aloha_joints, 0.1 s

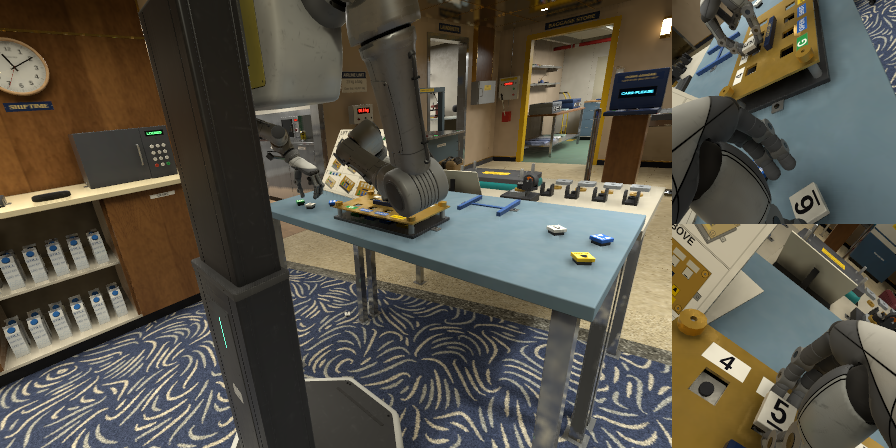R joints 15 5 -64 103 -19 -90 67, 457 58 919, 0 0 -100, 100 1 0, 26, tips 15 30 134, 26 73 135, 6 72 135, -11 47 60. L joints -4 78 -40 123 77 -30 -40, 358 370 906, 0 0 -100, -39 92 0, 44, tips 14 -21 134, 25 -81 135, 6 -81 135, -11 -44 71. Torso joints 918. Base. Camera -352 -622 1196, 61 72 -33, 74 -66 -9
[-0.076, 1.354, -0.694, 2.148, 1.353, -0.530, -0.699, 0.43, 0.014, -0.021, 0.134, 0.025, -0.081, 0.135, 0.006, -0.081, 0.135, -0.011, -0.044, 0.071, 0.261, 0.095, -1.110, 1.800, -0.331, -1.564, 1.162, 0.25, 0.015, 0.030, 0.134, 0.026, 0.073, 0.135, 0.006, 0.072, 0.135, -0.011, 0.047, 0.060, 0.918, 0.000, 0.000, 0.000]

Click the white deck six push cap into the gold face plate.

[-0.059, 1.291, -0.728, 2.081, 1.334, -0.537, -0.730, 0.33, 0.015, -0.028, 0.134, 0.025, -0.075, 0.135, 0.006, -0.075, 0.135, -0.011, -0.044, 0.070, 0.257, 0.100, -1.111, 1.798, -0.332, -1.557, 1.164, 0.11, 0.015, 0.054, 0.126, 0.024, 0.060, 0.132, 0.006, 0.059, 0.130, -0.011, 0.046, 0.061, 0.918, 0.000, 0.000, 0.000]
